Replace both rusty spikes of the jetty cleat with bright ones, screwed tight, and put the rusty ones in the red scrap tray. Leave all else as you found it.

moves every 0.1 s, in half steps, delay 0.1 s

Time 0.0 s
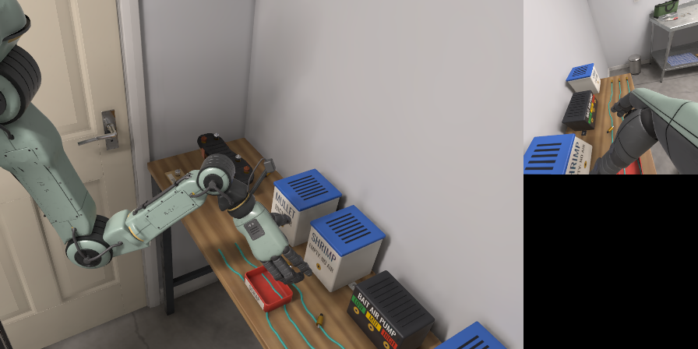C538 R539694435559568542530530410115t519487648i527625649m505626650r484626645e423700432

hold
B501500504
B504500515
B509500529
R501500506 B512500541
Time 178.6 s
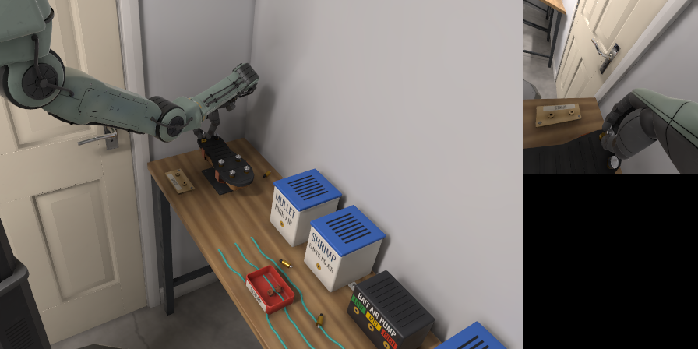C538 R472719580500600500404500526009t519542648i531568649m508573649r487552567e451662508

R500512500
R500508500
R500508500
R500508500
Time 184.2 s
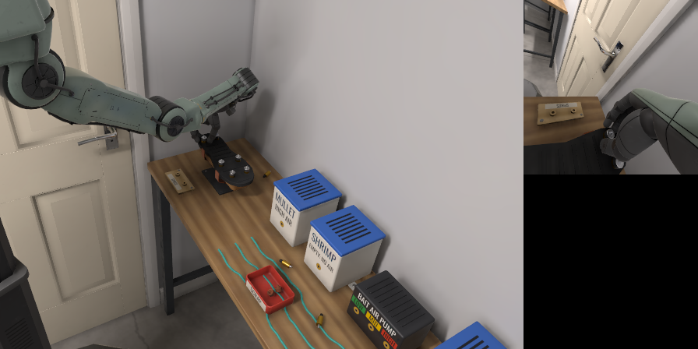C538 R472722580500600500403499526021t520536649i531576650m508577650r487548579e451662509

hold
R499502502t500503500i500496500m500497500
R499502502500502500500t500505500i500494500m500495500
Rt500505500m500495500
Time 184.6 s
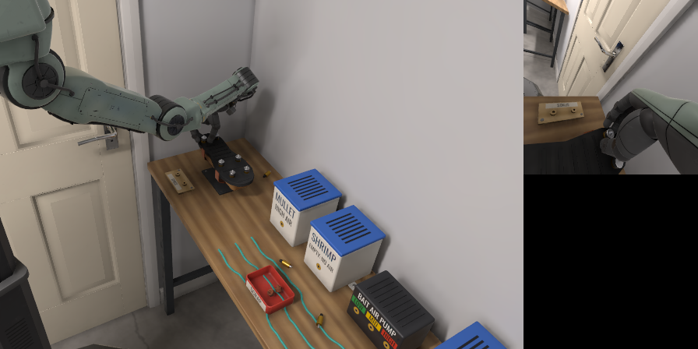C538 R472722580500600500403500525019t520537649i531575650m508575650r487548579e451662509

R502500501t500505500i500494500m500495500
Rt500500499i500494500m500499500
Rt500499500i500496500
R500500500500504500500t500506498i499497498m500496498
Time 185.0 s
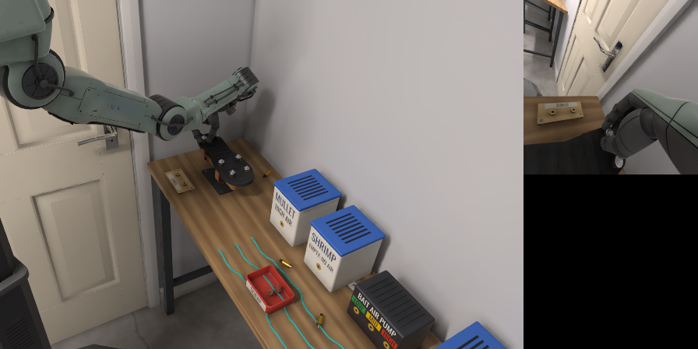C538 R472722580500600500403500526012t520540649i531569651m508572651r487548579e451661509

R500500500500508500500t501512497i499496497m499494497r500500497
R500500500500520500500r500500496
R500500500500534500500i499496499
R500498500500548500500r500500496
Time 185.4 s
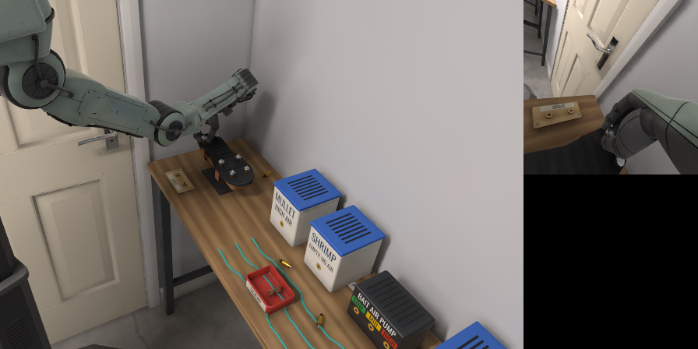C538 R472722580500600500407500537009t520541648i531569649m508571649r487548576e450665507

R500498500500560500500
R498500499501568498500t501510497i499494498m500495498r500500497
R498500499501574498500t501512497m500494498r500501497
R500500500502576501500t501513496i498493497r500501497
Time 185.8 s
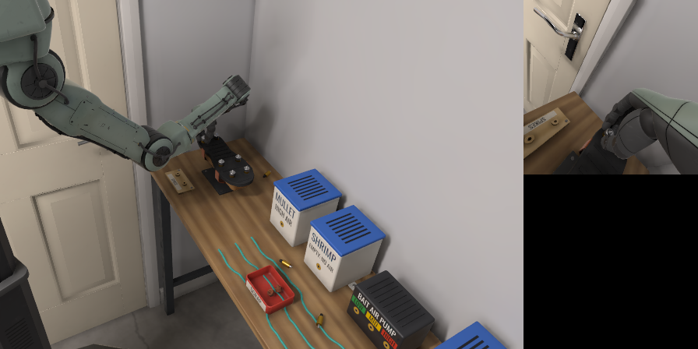C538 R472722580500600500435501576009t520542648i531569650m508571650r487548573e444678496

R500500500502576501500r500501497
R500500500500574500500r500501497
R500500500498574499500m500493497
R499500502500572500500
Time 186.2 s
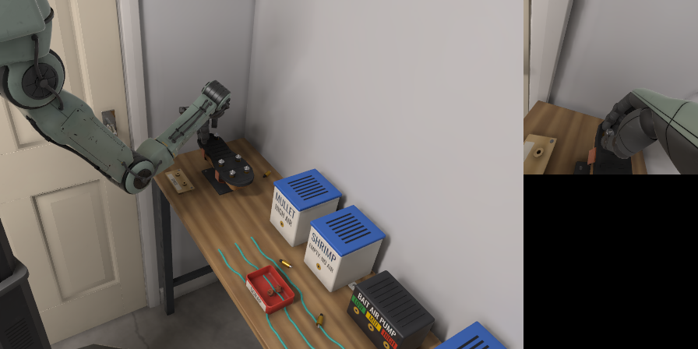C538 R472722580499600500488500599009t520542648i531569650m508571650r487550569e433689485

R500500500501570498500r500502499
R500500500500568497500
R500500500500566500500
R500500500500562500500
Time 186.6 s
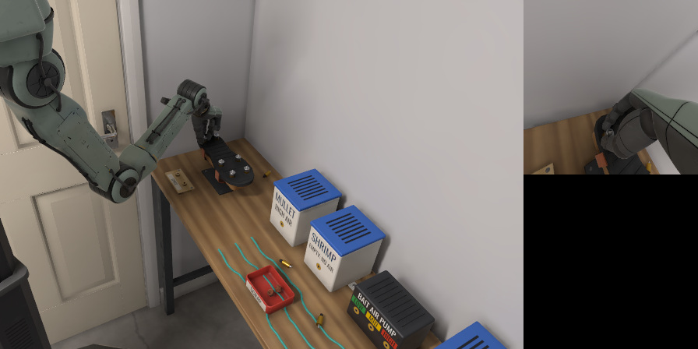C538 R471722580500600500541500591009t520542648i531569650m508571650r487552567e424694481

R500500500498554499500
R500498500498540499500
R501498498500520500500
hold
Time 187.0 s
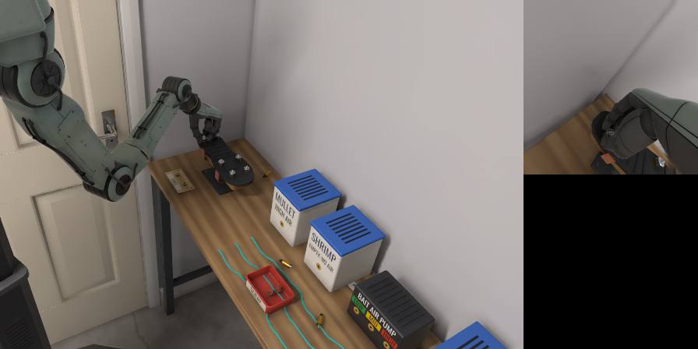C538 R471722580500600500570500571009t520542648i531569650m508571650r487552567e420694482

hold
R501498498t500509497i499495498m500496498
R501496498t500503499i500498499m500499499
R501494498500494500500t500499500i500501500m500501500
R501494498500486500500
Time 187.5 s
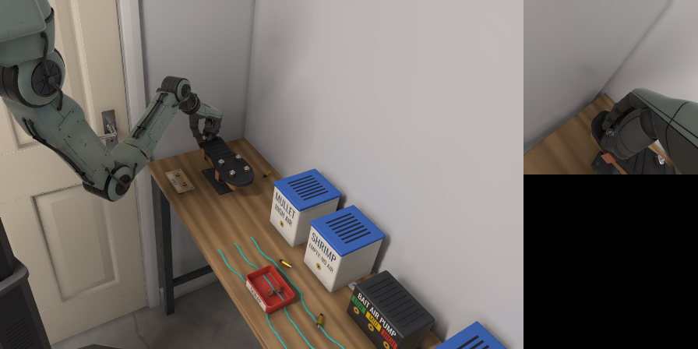C538 R471722580500600500570500571010t520541648i531570650m508572650r487552567e419694482

R501494498500476500500t500499500i499501500m500501500
R501496498500464500500t500499500
R501498498500448500500t500497500i500503500m500503500
R501502498500436500500t500495500i500505500m500504500r500498504
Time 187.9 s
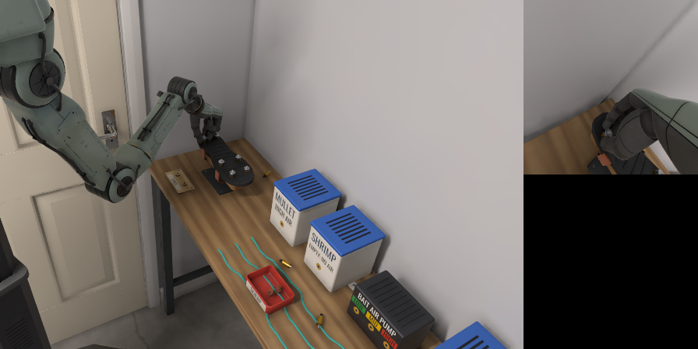C538 R472721580500600500557500582014t520540649i531572650m508573650r487552567e421694481

R500504500500432500500t500496500i500505499r500497507
R500504500500432503500i500503500r500497508
R500504500500430503500r500499507
R500504500499426502500r500500505
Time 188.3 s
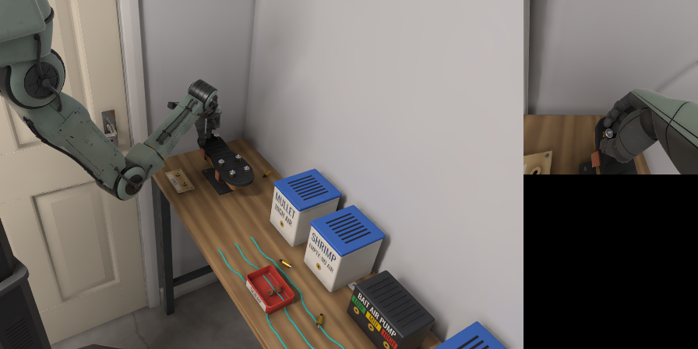C538 R472722580500600500503500600022t520535649i531577650m508577650r487549575e428692482

R502502501500424500500r500500504
R503500500502424501500
R501500498500426503500
R500498500499426502500
